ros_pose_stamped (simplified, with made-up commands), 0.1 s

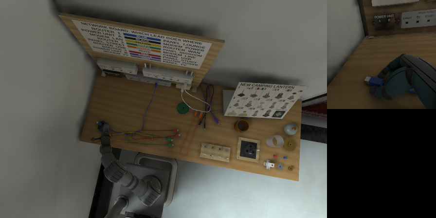R 392 427 12, 26 72 -64, 94 -33 0, 13, tips 13 21 104, 13 58 105, 5 37 62. Base. Camera 321 -19 1356, 19 2 -98, 18 -98 1
pose: {position: {x: 0.3916, y: 0.4267, z: 0.0117}, orientation: {x: -0.740, y: -0.524, z: -0.345, w: 0.243}}
gripper: {position: 0.0135}
thumb: {thumb_x: 0.0131, thumb_y: 0.0211, thumb_z: 0.1043}
index: {index_x: 0.0128, index_y: 0.0576, index_z: 0.1054}
middle: {middle_x: 0.0053, middle_y: 0.0367, middle_z: 0.0622}
base: {forward: 0.0000, left: 0.0000, turn_left: 0.000}

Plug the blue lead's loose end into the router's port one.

pose: {position: {x: 0.3916, y: 0.4266, z: 0.0116}, orientation: {x: -0.740, y: -0.524, z: -0.345, w: 0.243}}
gripper: {position: 0.0081}
thumb: {thumb_x: 0.0131, thumb_y: 0.0251, thumb_z: 0.1043}
index: {index_x: 0.0128, index_y: 0.0526, index_z: 0.1054}
middle: {middle_x: 0.0052, middle_y: 0.0369, middle_z: 0.0622}
base: {forward: 0.0002, left: 0.0001, turn_left: 0.000}
